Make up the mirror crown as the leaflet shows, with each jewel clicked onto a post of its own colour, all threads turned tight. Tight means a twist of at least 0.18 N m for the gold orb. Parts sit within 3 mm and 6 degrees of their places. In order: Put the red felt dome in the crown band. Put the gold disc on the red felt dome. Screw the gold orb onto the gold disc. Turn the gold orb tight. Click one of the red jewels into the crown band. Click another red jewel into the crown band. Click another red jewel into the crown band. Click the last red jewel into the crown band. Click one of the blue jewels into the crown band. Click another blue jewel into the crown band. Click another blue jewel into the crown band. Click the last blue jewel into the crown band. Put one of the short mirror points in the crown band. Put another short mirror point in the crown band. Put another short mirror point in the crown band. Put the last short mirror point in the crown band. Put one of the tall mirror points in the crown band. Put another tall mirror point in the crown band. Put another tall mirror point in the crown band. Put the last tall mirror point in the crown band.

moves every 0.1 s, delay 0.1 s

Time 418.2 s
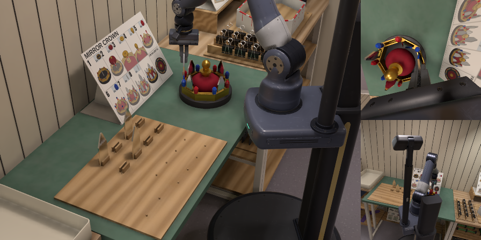C536 R502742686500600501400500507004e547623648

R500510500
R500508500
hold
hold
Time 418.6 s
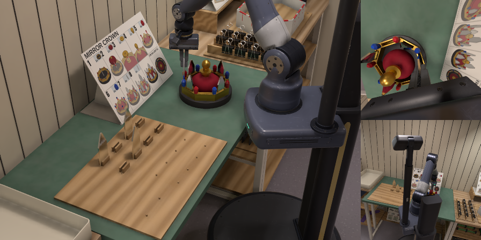C536 R502747686500600501400500507004e545625649

hold
R501501500500500500516
hold
hold
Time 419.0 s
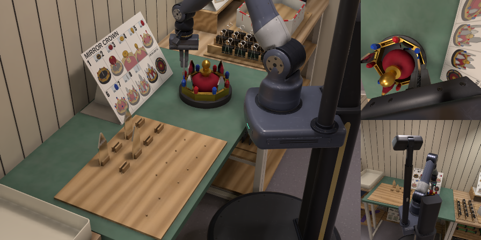C536 R502747686500600501400500507014e545625650

R500500500
hold
hold
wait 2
R501494500
